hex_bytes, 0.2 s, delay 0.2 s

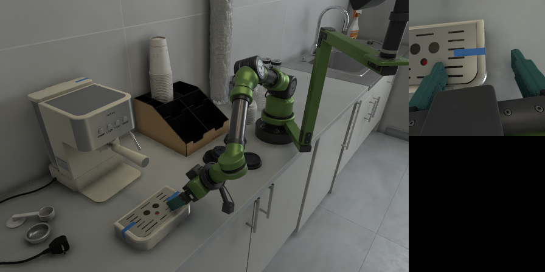R -61 570 629, -58 73 35, 53 2 85, 94. Camera 624, 0 51 86, 100 0 0

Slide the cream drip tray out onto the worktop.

88180279580A81F7E92CA
